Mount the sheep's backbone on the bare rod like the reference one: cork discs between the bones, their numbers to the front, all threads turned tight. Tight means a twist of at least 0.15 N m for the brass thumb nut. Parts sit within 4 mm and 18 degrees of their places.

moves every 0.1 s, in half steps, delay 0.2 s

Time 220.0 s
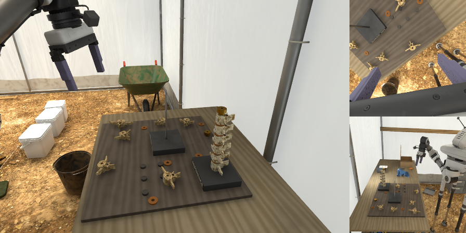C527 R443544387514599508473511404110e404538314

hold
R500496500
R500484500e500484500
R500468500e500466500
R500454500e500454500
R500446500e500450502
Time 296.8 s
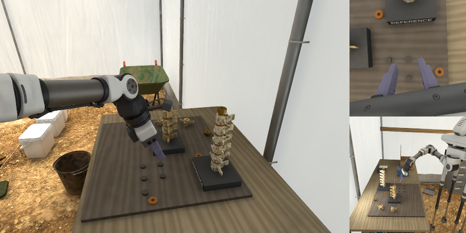C527 R488601380537592510527500404039e416525301

R491526459499540504500
R489526458500538502500
R489526458501538502500
R489526458501536502500
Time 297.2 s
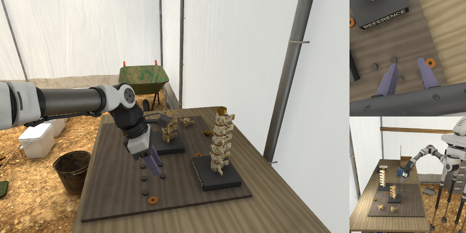C527 R486606373536593501502500400039e415525300

R491526459500534502500
R492524463500526502500
R493520468500516502500
R496510481500508500500
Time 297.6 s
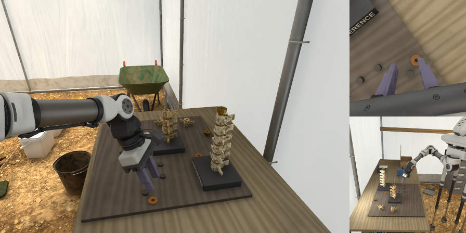C527 R484612364534594492475500403039e414527299

hold
hold
hold
hold
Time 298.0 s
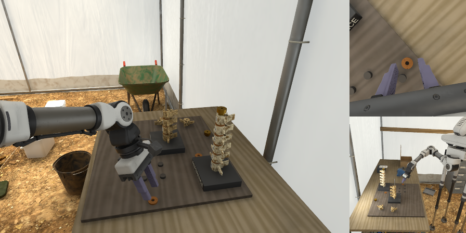C527 R483614359533594489468500405039e413528297

R502510500
R506520501
R508532502
R508536502
R506530501
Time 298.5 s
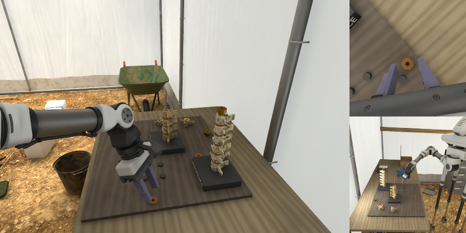C527 R484616359533594489468500405039e413530297

R502520500
R502510500
hold
R500500500
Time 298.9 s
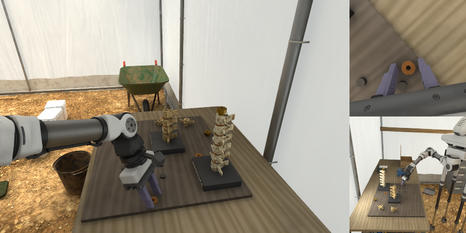C527 R485623360533594489468500405039e415534298

hold
R500500500500500502461
hold
hold
hold
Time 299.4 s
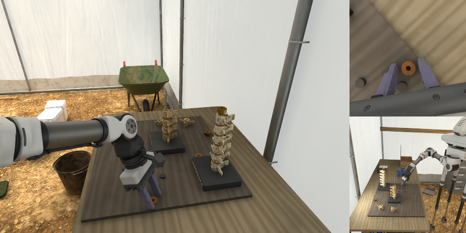C527 R485623360532594489468500405039e416534298

hold
hold
hold
hold
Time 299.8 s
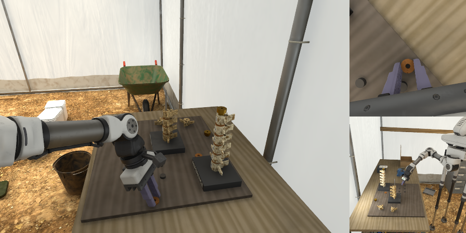C527 R485623360532594489468499405024e416534299

R500478502
R498452510500498500500
R495430532500492500500
R492420553500486500500
R491418572500478500500
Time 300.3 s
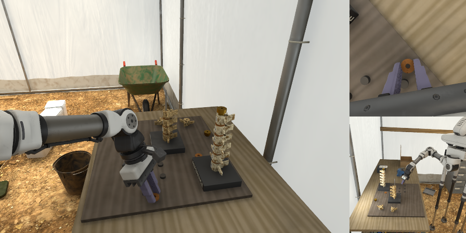C527 R485616361532594489469500405024e415529299

R492420580500470500500
R493424585500464500500
R496426587502464500500
R502428589502464500500
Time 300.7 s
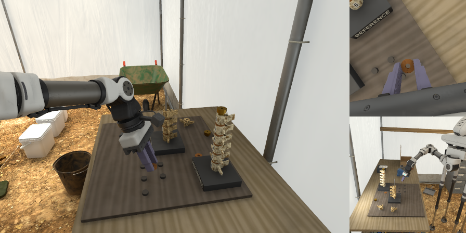C527 R483599377534594495487500401024e418520305

R504430589500464500500e535506535
R506430590500464500500e540514540
R508432590500464500500e538500548
R507436592500466500500
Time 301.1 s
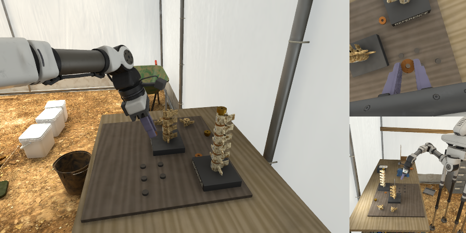C527 R483583396534594505514500401024e425519313

R509440594500466500500
R513444593500472500500
R517452586500482498500
R516464565502492499500
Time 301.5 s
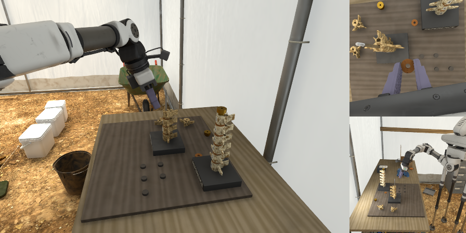C527 R484570416531594513539500408024e433516326

R512478544
R508490520
hold
hold
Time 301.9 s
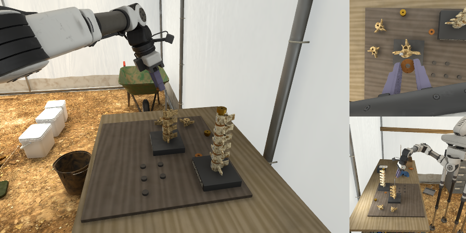C527 R487563429530594515544500410024e436515335

hold
R508502508
R517504516
R518506519
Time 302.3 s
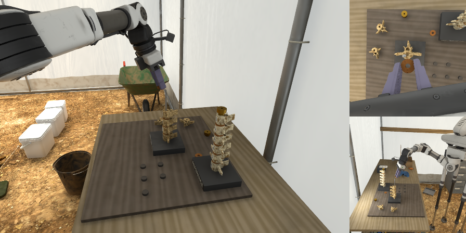C527 R488563429531594515544500410024e436515335

R515508514
R507508506500498500500
R502510500
R500514500
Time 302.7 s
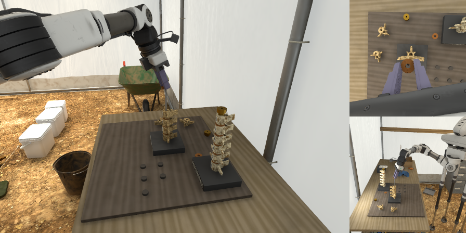C527 R491564432531594515544500410024e438516339

R500516500
R500520500
R500524500
R500528500
